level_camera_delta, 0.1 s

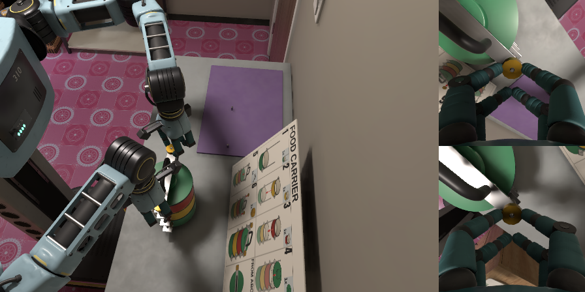R -153 719 299, 1 100 0, 61 -1 -79, 21, tips 18 -18 131, 19 19 131, -19 8 127, -19 -8 127. L -108 720 480, -1 100 0, -61 0 79, 21, tips 19 19 130, 19 -18 131, -19 -7 127, -19 7 127. Base. Camera 916, 0 83 55, 100 0 0

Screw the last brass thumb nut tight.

R502501498500485500503t500498500i500502500m500502500r500498500 L498500501500485500502t500502500i500498500m500498500r500502500 B500500500
